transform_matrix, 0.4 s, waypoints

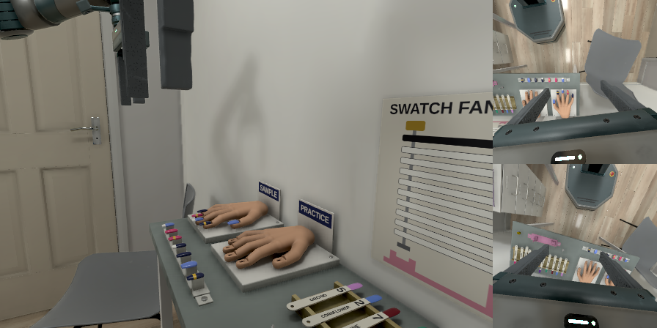R 512 -102 322, 0 0 -100, 0 100 0, 128. L 581 329 327, 0 0 -100, 0 100 0, 128. Camera 426 -408 288, 54 83 -17, 84 -55 0
right matrix: -1.000 0.001 -0.001 0.512 0.001 1.000 -0.001 -0.102 0.001 -0.001 -1.000 0.322; gripper: 0.128
left matrix: -1.000 -0.001 -0.001 0.581 -0.001 1.000 -0.001 0.329 0.001 -0.001 -1.000 0.327; gripper: 0.128

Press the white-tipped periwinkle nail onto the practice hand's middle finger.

left matrix: -1.000 -0.001 -0.001 0.585 -0.001 1.000 -0.001 0.323 0.001 -0.001 -1.000 0.317; gripper: 0.107
